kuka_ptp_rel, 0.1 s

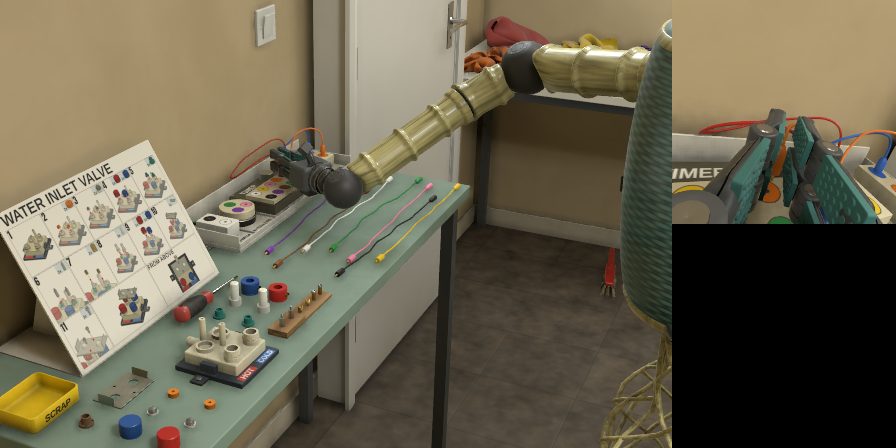R joints 81 35 67 80 -12 74 120, 1028 -314 99, 91 -42 1, -42 -91 0, 11. Torso joints 691. Base. Camera -23 1583 906, 39 -82 -41, -90 -43 0

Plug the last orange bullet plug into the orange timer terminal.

PTP_REL {A1 -0.13, A2 -0.09, A3 -0.05, A4 -0.21, A5 -0.07, A6 -0.06, A7 0.16}
GRIP(0.1)
